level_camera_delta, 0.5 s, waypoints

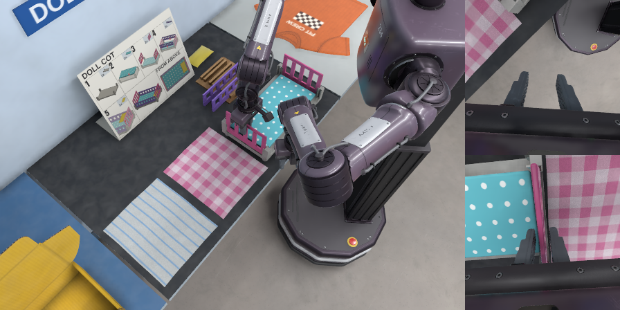R 50 1077 745, 0 100 0, -62 0 -78, 20. L 187 1065 597, 0 100 0, 100 0 7, 40. Base. Camera 1203, 0 86 51, 100 0 0

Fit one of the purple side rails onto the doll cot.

R501446507500503500500 L500500500
